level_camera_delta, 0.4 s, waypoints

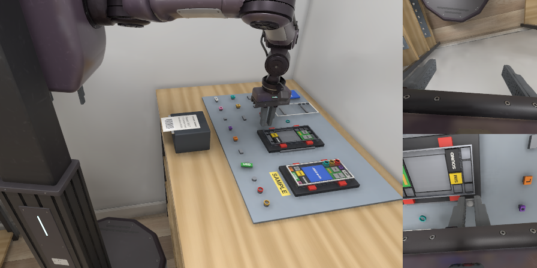R 226 530 783, 0 100 0, -98 0 -21, 13. L -480 538 916, 0 100 0, -100 0 9, 110. Base. Camera 588, 1 60 80, 100 -2 0

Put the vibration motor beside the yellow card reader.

R523512486500500500498 L500500500500500500500 B500500500
